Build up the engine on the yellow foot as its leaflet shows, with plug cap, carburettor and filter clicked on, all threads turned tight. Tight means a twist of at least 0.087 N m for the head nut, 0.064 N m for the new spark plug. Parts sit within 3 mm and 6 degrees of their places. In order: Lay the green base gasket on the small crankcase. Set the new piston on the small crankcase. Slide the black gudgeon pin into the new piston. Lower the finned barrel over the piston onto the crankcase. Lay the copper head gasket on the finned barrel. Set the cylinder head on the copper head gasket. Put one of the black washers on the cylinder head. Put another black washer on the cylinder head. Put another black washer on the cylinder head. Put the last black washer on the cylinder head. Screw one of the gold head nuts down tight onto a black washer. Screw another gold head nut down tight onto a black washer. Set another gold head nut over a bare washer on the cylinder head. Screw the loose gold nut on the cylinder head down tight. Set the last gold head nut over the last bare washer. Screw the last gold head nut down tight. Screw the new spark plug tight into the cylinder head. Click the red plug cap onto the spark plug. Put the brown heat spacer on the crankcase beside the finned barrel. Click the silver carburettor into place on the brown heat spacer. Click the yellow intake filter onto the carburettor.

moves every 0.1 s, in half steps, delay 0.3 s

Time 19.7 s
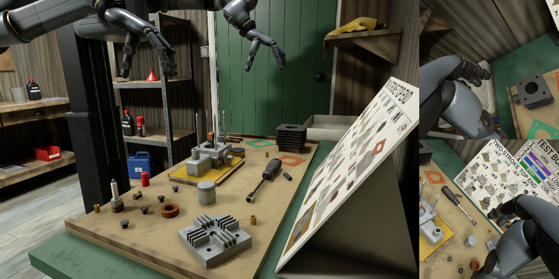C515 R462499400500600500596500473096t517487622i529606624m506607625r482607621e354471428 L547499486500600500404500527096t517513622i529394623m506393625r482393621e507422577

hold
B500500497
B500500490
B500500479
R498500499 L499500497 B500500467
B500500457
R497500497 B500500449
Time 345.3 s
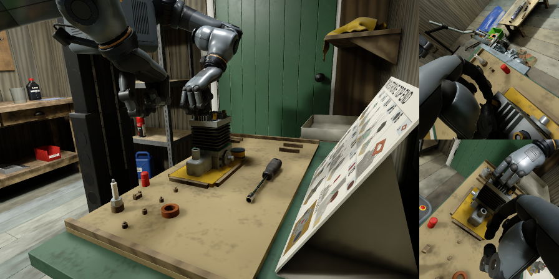C515 R464521376500600500551500586000t517535607i525557609m506544575r487540567e372471382 L488530430501600499579500561000t516463607i525443608m506455564r487458557e521467529

L496498505500584500500t500501500i500499500
L501498503500492500500t500502500i500498500
L504500502500414500500e528508574
L507500503500384500500
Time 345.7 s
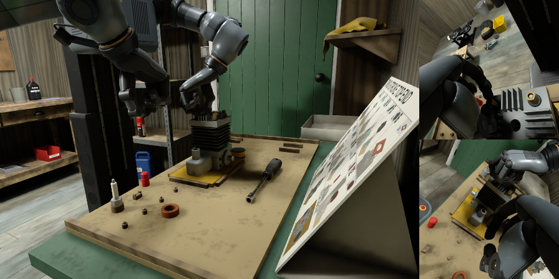C515 R464521376500600500551500586000t517535607i525557609m506544575r487540567e372471382 L487530430500600499598500480000t516464607i525443608m506455564r487458557e516465507

L507498503500380500500
L504498502498384499500
L502498501497388501500e492540600
L502498501497392501500
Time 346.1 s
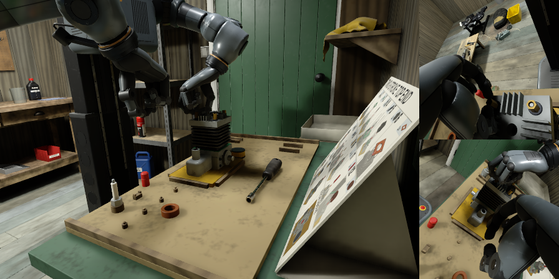C515 R464521377500600499551500586000t517535607i525557609m506544575r487540567e372470382 L487530430500600501596500528001t515465607i525441608m506455564r487458557e520466522

L501498503497394501500e460570568
L500498504496390498500
L498498504496382498500
L499498502496378498500t501501500
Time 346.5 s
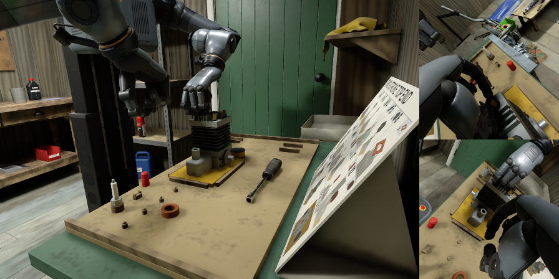C515 R464521376500600500551500586000t517535607i525557609m506544575r487540567e372470382 L488530430500600501545499589001t516465607i525441608m506455564r487458557e516476539

L499498502496378498500t502499501i500500501m500501508r500502507
L499498502497378497500t501496501m500501511r500502510
L499500502499380497500i500499500e410556428
L499500502499378497500t501499499i500501500
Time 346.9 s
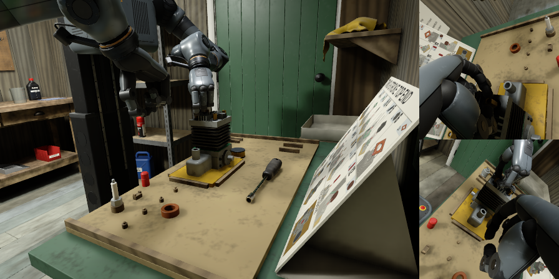C515 R464521377500600499551500586000t517535607i525557609m506544575r487540567e372470382 L488530431499600501473499596001t516465607i525440608m506455564r487458557e504491542

L499500502499384497500t502497497i500504498m500500499r500500499
L499500497501458498500t503494496i500506497m500500497r500500497e470508464
L502500495501552498500
L504498495498606499500t502493497i499505498m500500497r500500497e587470579
